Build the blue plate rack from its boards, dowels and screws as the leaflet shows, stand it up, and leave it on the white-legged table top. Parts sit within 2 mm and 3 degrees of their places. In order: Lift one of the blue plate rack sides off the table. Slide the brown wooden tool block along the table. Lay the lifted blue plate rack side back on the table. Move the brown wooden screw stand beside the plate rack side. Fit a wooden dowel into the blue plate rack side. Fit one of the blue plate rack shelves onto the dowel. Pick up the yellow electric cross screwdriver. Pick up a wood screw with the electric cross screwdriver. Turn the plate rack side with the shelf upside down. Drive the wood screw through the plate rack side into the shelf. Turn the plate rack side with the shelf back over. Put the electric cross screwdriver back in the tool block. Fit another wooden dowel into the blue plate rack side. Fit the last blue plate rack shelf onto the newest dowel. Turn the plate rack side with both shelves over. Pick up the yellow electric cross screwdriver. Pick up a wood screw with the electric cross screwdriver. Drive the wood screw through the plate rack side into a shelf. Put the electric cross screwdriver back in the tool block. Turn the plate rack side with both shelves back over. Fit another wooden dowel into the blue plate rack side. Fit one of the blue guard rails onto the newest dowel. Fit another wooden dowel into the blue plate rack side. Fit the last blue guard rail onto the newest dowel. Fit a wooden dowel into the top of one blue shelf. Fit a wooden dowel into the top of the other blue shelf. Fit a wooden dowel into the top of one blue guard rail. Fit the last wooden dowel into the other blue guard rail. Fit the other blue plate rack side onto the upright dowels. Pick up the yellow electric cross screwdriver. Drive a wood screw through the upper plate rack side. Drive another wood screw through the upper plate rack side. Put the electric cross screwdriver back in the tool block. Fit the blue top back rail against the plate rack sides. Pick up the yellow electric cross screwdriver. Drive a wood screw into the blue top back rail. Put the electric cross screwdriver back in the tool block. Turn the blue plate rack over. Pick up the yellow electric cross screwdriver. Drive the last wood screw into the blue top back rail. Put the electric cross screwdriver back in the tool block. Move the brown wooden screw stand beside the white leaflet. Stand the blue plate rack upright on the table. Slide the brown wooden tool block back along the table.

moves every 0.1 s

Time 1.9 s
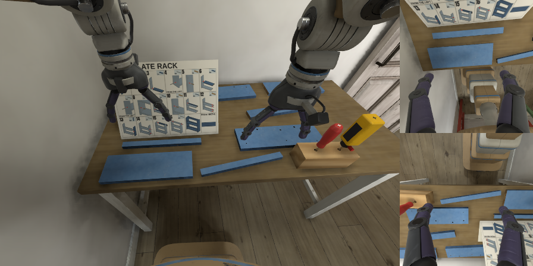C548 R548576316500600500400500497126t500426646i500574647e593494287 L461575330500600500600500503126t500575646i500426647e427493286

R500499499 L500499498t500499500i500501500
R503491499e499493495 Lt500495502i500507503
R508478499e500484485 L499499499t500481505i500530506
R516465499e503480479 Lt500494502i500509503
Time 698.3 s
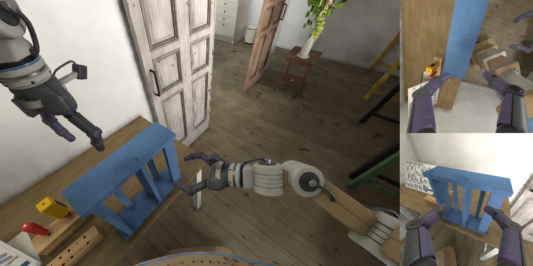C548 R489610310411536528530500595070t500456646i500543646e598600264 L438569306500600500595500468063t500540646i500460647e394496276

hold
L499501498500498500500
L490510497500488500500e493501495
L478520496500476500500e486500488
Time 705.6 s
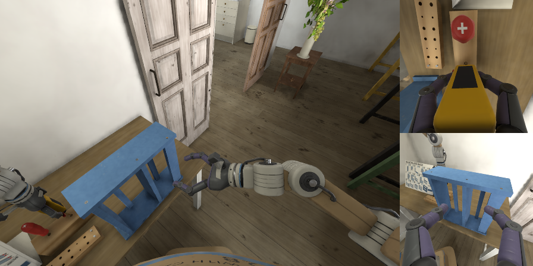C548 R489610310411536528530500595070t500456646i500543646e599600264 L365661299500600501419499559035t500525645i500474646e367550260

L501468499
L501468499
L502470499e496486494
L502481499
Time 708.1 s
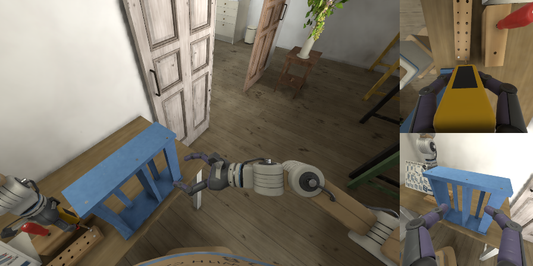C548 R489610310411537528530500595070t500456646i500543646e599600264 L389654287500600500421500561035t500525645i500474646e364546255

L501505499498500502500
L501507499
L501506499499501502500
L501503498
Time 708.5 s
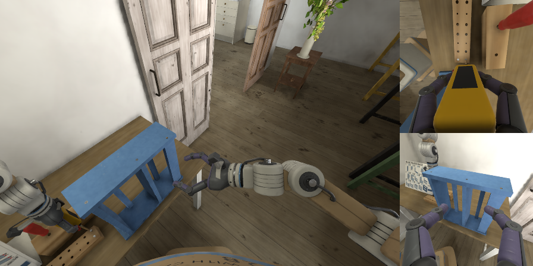C548 R489610310411537528530500595070t500456646i500543646e599600264 L389657286498600498422500562035t500525645i500474646e365548258

hold
hold
hold
L501499500
L501501500500499499500
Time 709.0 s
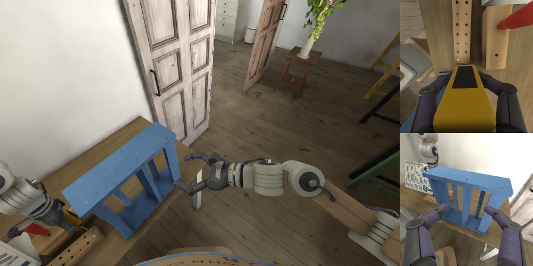C548 R489610310411537528530500595070t500456646i500543646e599600264 L389658286498600498422499562035t500525645i500474646e366549259

L502501499
L501501499
L501501499
L501502498
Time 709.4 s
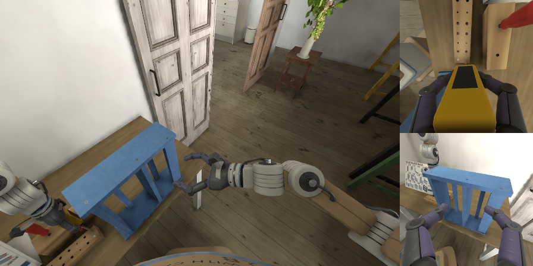C548 R489610310411537528530500595070t500456646i500543646e599600264 L389659287499600498421500561035t500525645i500474646e366549259

hold
hold
hold
hold
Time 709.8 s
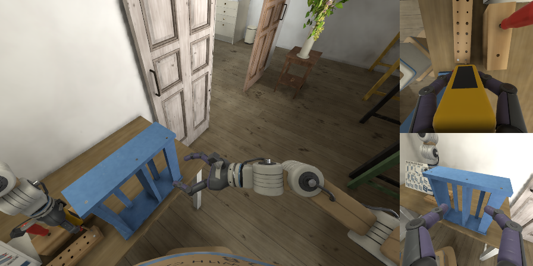C548 R489610310411537528530500595070t500456646i500543646e598600265 L389660287499600498421500561035t500525645i500474646e366550259

L501496499
L501493499
L501490499
L501487499
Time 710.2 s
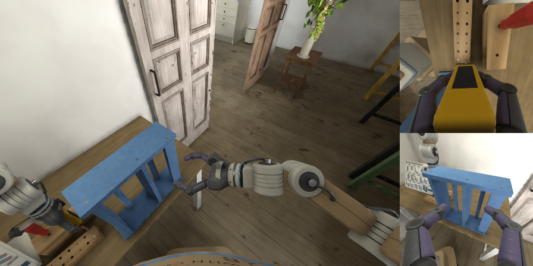C548 R489610310411537528530500595070t500456646i500543646e599600264 L389658286499600498421500561035t500525645i500474646e365549258

L502484499
L502483499
L501489499
L501495499
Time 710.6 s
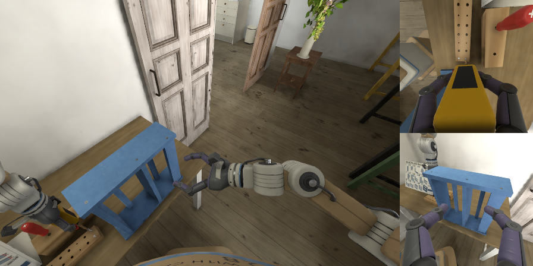C548 R489610310411536528530500595070t500456646i500543646e599600264 L389653286498600498421500561035t500525645i500474646e364547257

hold
hold
Rt500501500i500499500 L501486499
Rt500507500i500491500 L500475499500499501500
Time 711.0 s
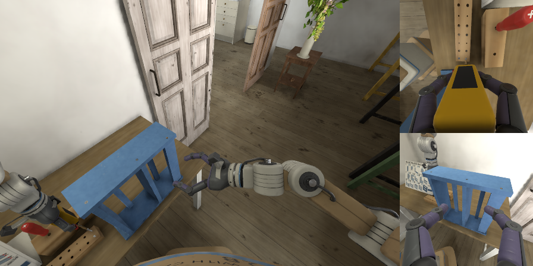C548 R489610310411537528530500595070t500456646i500543646e599600264 L389651286498600498421500561035t500525645i500474646e364546256

Rt500501500i500499500 L496473502497489502500
Rt500508500i500488499 L491477505494477504500
Rt500499500i500502500 L486470510493466507500e506488517
Re500500501 L486462515494460507500e508483519
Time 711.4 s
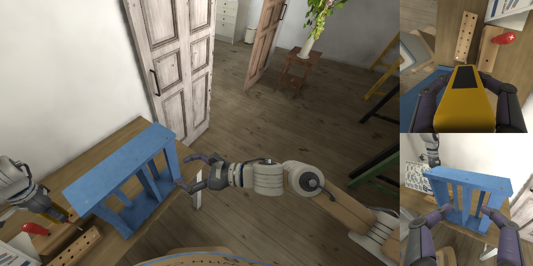C548 R489610310411537528530500595057t500462646i500535646e599600265 L386642288496600492409499542035t500525645i500474646e365542258

L494457526498456504500e509478518
L504456535503456500500e508476515
L510456539506460497500e507476511
L512454539507463494500e506477507
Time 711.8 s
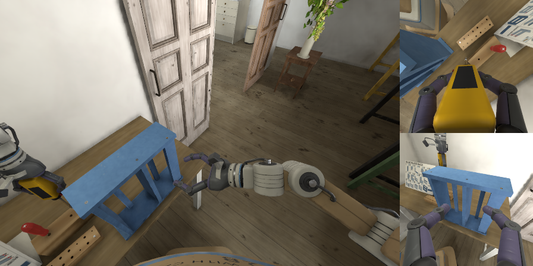C548 R489610310411537528530500595064t500459646i500540646e599600264 L385622303501600491404498472035t500525645i500474646e367532263

L513453536507467493500e505479504
L513451533507469492500e505479502
L514448529506471490500e505478500
L515447526505473489500e505478499
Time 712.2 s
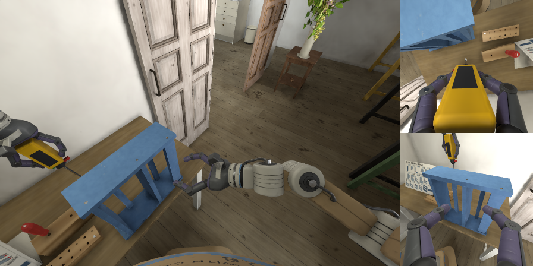C548 R489610310411537528530500595064t500459646i500540646e599600264 L391601318515599504428514432035t500525645i500474646e369523263

L516447522504476489500e505479498
L518444518504478488500e506479498
L520444514503481489500e507477496
L521445510502483489500e508477497
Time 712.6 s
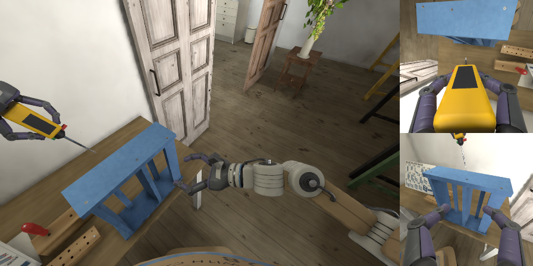C548 R489610310411537528530500595064t500459646i500540646e599600264 L398578327528594517459528413035t500525645i500474646e371513261

L524445505501485490500e510476497
L528445500499487491500e512474497
L535448494497490494500e518469499
L540454488494493498500e524465501
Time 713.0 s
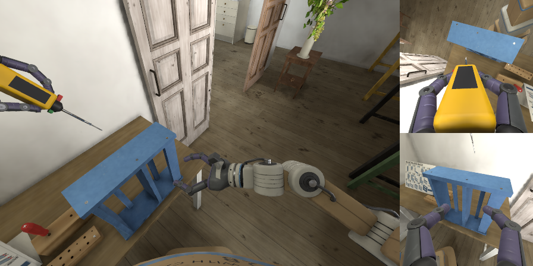C548 R489610310411537528530500595064t500459646i500540646e599600264 L410555328536591522481531407035t500525645i500474646e376502259

L543469480491497507500e533462505
L546485475489501514500e543461509
L550502477490508517500e548469517
L551515482492514518500e548480524
